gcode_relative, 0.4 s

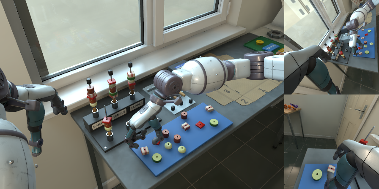R 611 104 850, -29 19 -94, 56 83 0, 31, tips 24 22 135, 24 94 136, 9 54 93. L 693 384 1117, 0 0 -100, -54 84 0, 119, tips 22 14 152, 30 -130 154, 6 -130 154. Base. Camera 207 548 1576, 53 -57 -62, -75 -66 -3

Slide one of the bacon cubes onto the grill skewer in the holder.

T1 G91 G1 X2.8 Y5.1 Z-25.9 A0.0 B0.0 C0.5 S22.4
T1 M100 (thumb) 0.4 5.8 -1.8
T1 M100 (index) 1.3 -6.1 -1.0
